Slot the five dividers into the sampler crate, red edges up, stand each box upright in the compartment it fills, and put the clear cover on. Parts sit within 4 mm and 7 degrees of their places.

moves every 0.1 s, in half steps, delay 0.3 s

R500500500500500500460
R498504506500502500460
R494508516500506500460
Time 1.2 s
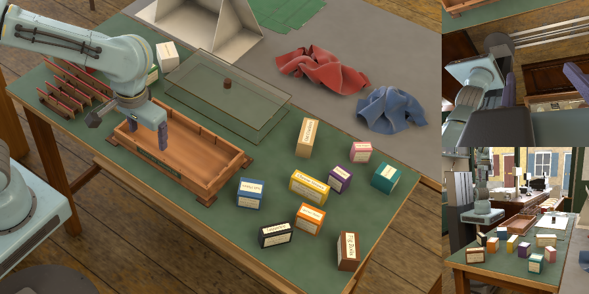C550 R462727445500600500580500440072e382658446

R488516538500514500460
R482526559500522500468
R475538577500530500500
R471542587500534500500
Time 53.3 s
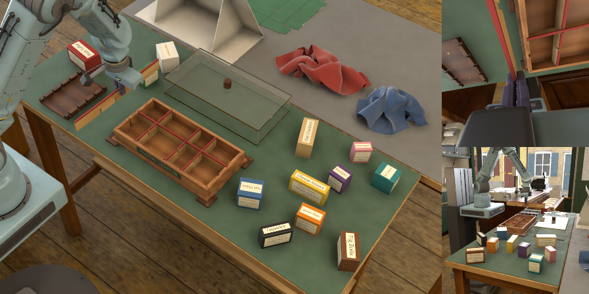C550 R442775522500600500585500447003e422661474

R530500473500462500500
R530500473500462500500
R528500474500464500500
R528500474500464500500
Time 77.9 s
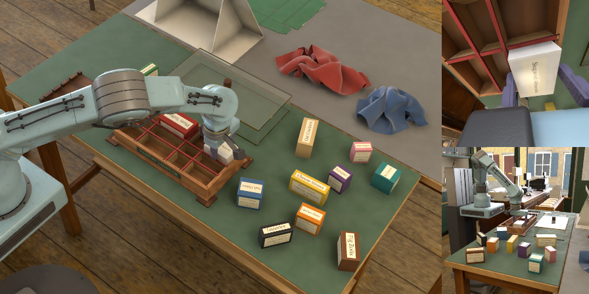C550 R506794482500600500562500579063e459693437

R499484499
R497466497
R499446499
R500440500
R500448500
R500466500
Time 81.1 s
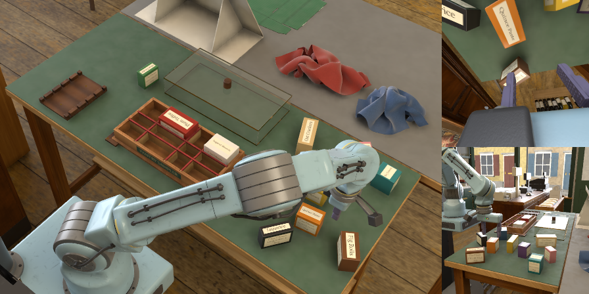C550 R583779422500600500562500579063e531685376

B499446500
B500452500
B500457500
B499463500
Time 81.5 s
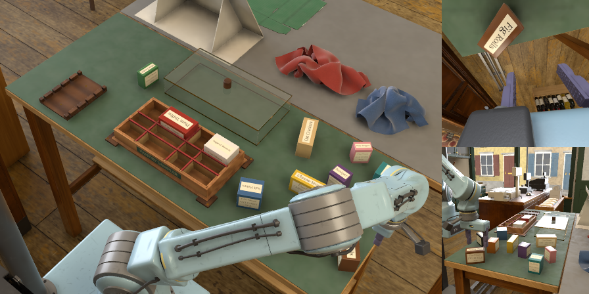C550 R606779405500600500562500578063e551685361

B499469500
B500477500
B500483500
B500490500
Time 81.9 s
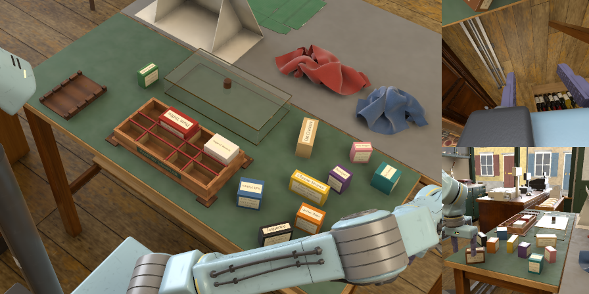C550 R618779395500600500562500578063e564685351

hold
hold
hold
hold
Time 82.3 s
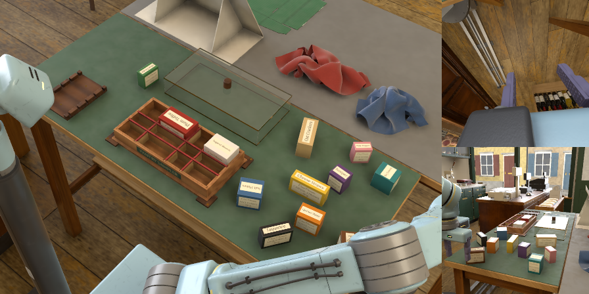C550 R621779393500600500562500578063e568685348

hold
hold
R493502502500506500493
R483502507500512500500
R468502512500520500500
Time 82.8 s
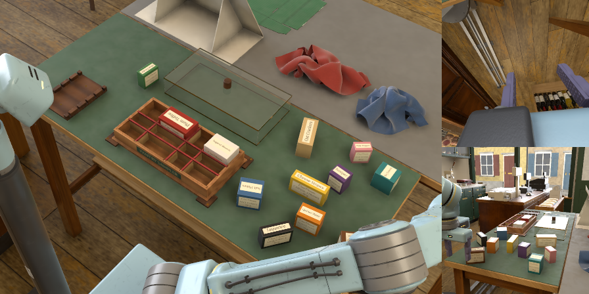C550 R620779393500600500562500578063e568685348

R456506517500530500500
R450508520500536500500
R448506523500536500500
R445506520500538500500
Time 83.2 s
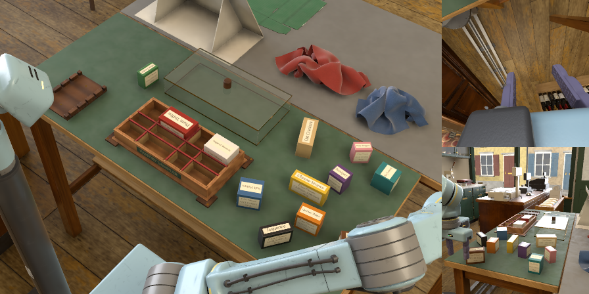C550 R614780396500600500574500568056e566681350

R445506520500538500500
R447508520500538500500
R446508522500538500500
R446506522500538500500
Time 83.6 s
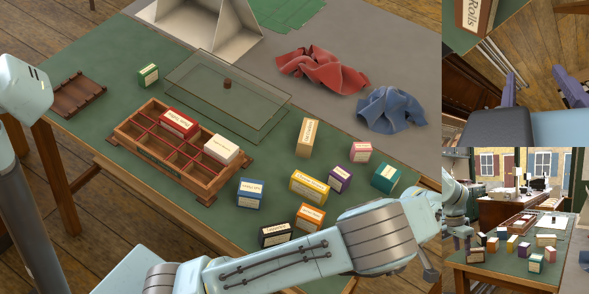C550 R604781399500600500588500547056e562676355

R446506522500538500500
R447506520500538500500
R447506520500536500500
R453506517500530500500e486488522
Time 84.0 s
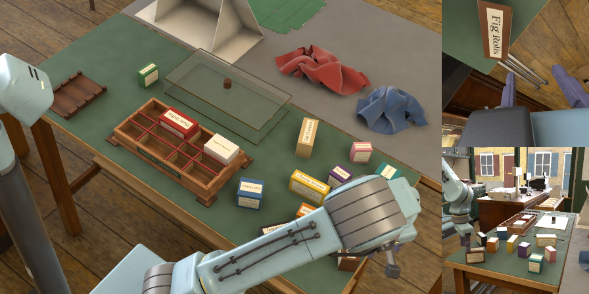C550 R592783404500600500598500520056e557671362

R464504513500526500500e488492516
R476502508500518500500e490494515
R483502507500510500500e494496510
Re499500504
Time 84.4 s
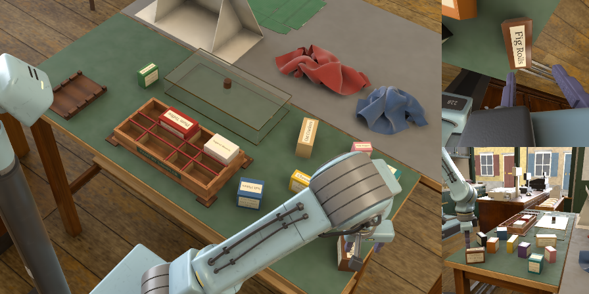C550 R581784408500600500600500492056e553668367

hold
hold
hold
hold
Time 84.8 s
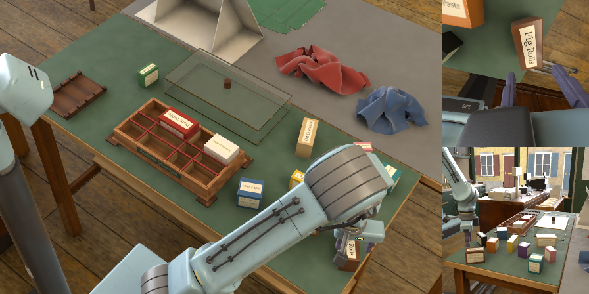C550 R579784409500600500599500488056e552667368

R502506510
R505512518500500503500
R507524525500498503500
R507532528
R507536519500498500500
R505534507
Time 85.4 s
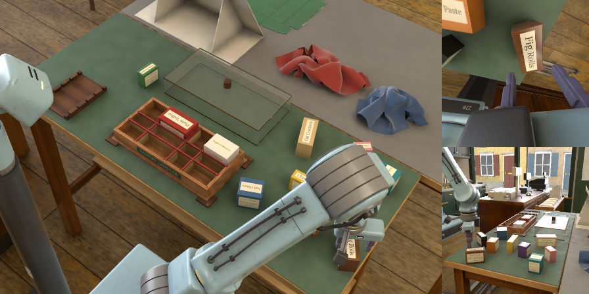C550 R580787412499600500599501489056e555670371

R503526500
R503518500501500499460
R503510500500500500460
R504502498500500500460
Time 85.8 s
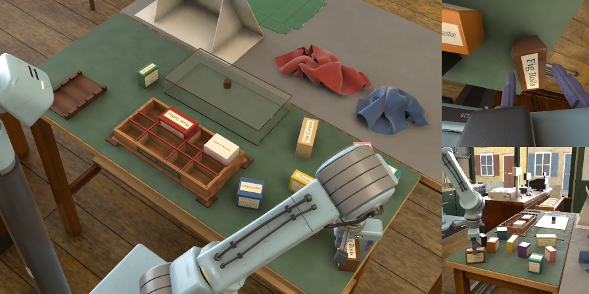C550 R581794415499600500599501490056e559675375

R503500500500500500460
R503500500500500500490
R500500500500500500490
R500500500500500500490
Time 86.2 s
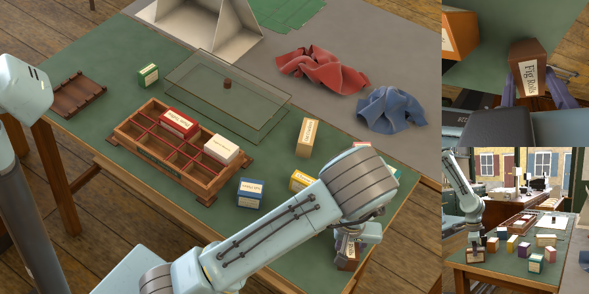C550 R581795415499600500599501490041e560676375

hold
hold
hold
hold
R500482500
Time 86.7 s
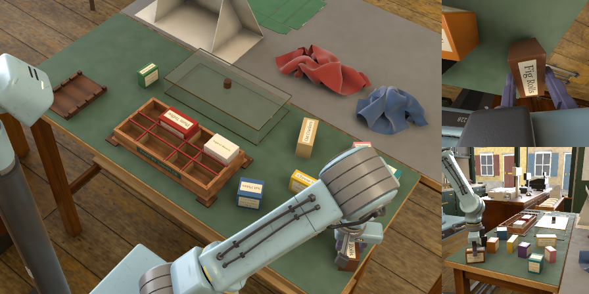C550 R581795415499600500599501490041e560676375

R500462500
R500432500
R497412503
R481416510500494500500
R462434522500486503500
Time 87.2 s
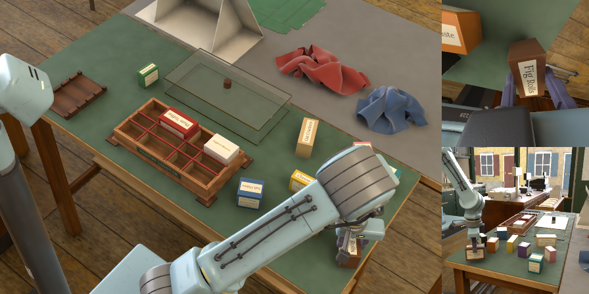C550 R582787415499600500599501490041e556671372

R436462536499478501500
R416480549500472500500
R407492554500468500500
R404498554500466500500
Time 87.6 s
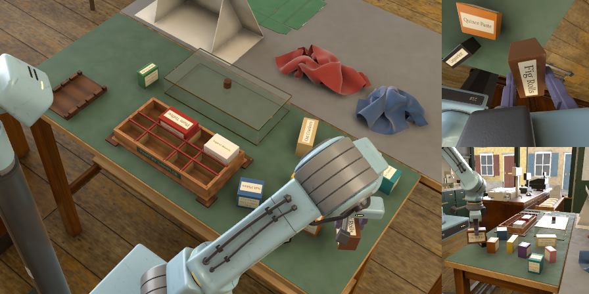C550 R571772421499600500600501502041e546662371

R404500554500468500500e478494537
R405500555500468500500
R405500555501468501500
R403500555501466501500
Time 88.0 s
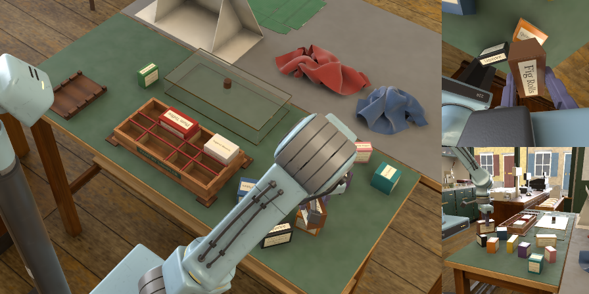C550 R552772431499600500597501524041e539660379

R404500554500466500500
R404500554501468499500
R404498554501468499500
R405498552500468500500
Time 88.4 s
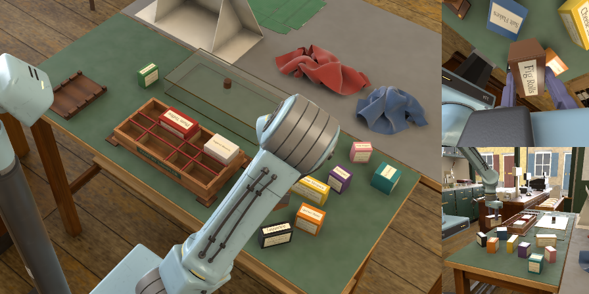C550 R529772445499600499587501550041e534660389

R410500553500468500500e482516553
R416500549501472501500
R427498540501476501500
R445498532500480500500
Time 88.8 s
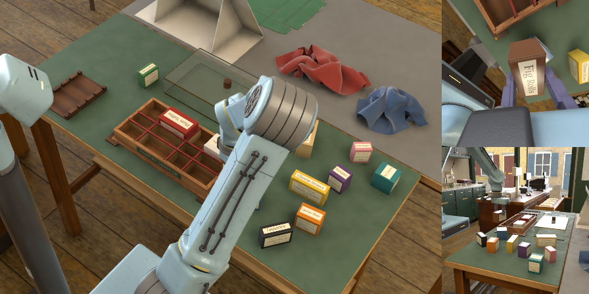C550 R511772455500600499574501567041e528662401

R462500522500486500500
R477500514500492500500
R490500505
hold
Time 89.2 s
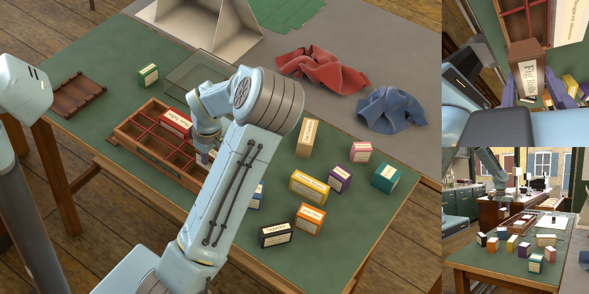C550 R498772462499600499563501578041e524665408

R500500500
hold
B500501500
B500507501
B500514501
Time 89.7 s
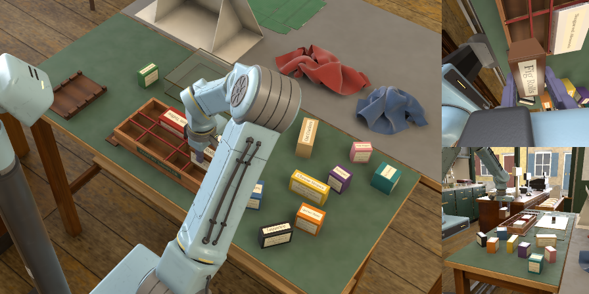C550 R497772463499600500562501579041e524665409

B500516501
hold
hold
hold
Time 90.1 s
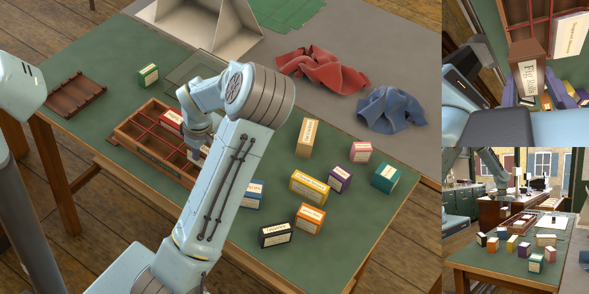C550 R492772466499600499562501579041e520665412

hold
hold
hold
R500512500
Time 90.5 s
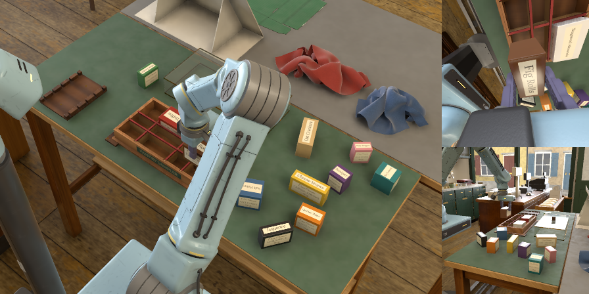C550 R492772466499600500562501579041e520665412

R500524500
R500524500
R499520499
R499512499501498499500
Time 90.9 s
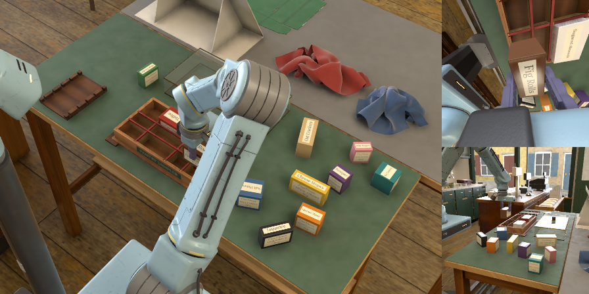C550 R493775466499600499562501579041e520666414

hold
hold
hold
hold
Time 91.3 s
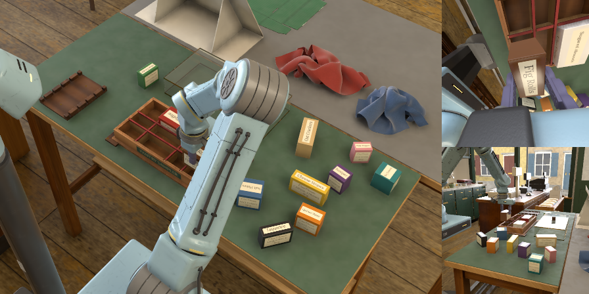C550 R492777466500600500561500579041e520667416

R500510500499500501500
R501520499
R503526500
R500528500
R500530500
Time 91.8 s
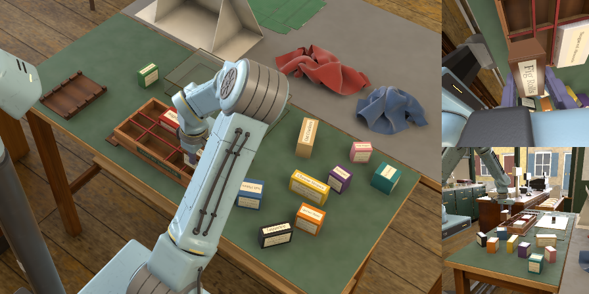C550 R492780466499600499561501579041e520669417

R500530500
R500534500
R500536500
R500532500
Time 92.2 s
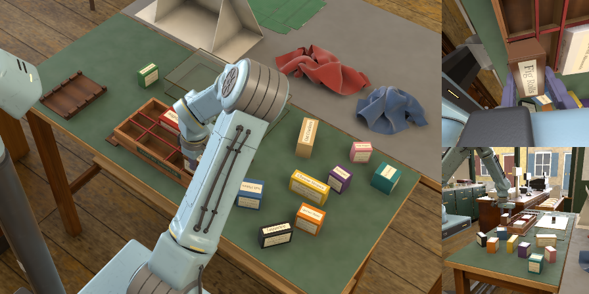C550 R493786465499600499561501579041e520672421

R500522500
hold
R500504500
hold
